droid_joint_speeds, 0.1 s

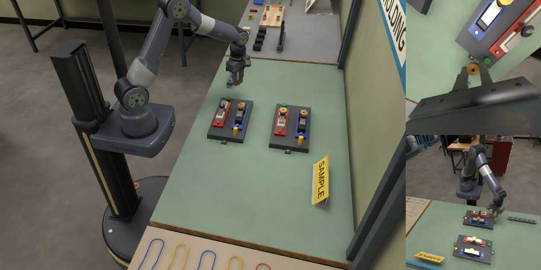R joints -45 42 78 0 59 -102, 415 356 972, 1 1 -100, -54 -84 -1, 27. Torso joints 546. Base. Camera 657 -912 1816, -24 70 -67, 96 27 -6

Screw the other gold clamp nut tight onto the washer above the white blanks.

[0.20, -0.47, 0.60, 0.03, -0.14, -1.63, 0.83, 0.000, 0.000, 0.000, 0.00]
